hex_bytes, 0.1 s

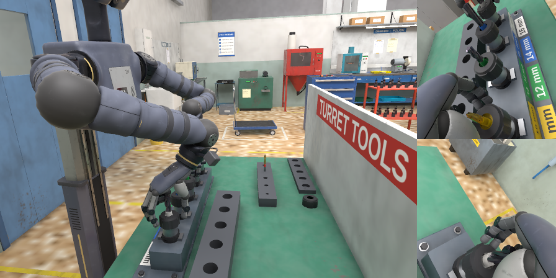R -110 373 583, 0 100 0, -93 0 -35, 56, tips 15 11 125, 24 82 125, 6 82 125, -10 40 66, -21 39 59. L -65 375 880, -1 100 0, -18 0 98, 56, tips 15 -11 124, 24 -82 125, 6 -83 125, -10 -40 66, -21 -39 60. Base. Camera 494, -1 29 96, 100 4 0

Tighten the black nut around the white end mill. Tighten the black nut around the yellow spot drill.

8107FD7FD7F98097EC69A8008008008008008008008008008008008008008008007F28017FB7FB8155B36AA800800800800800800800800800800800800800800800800800800
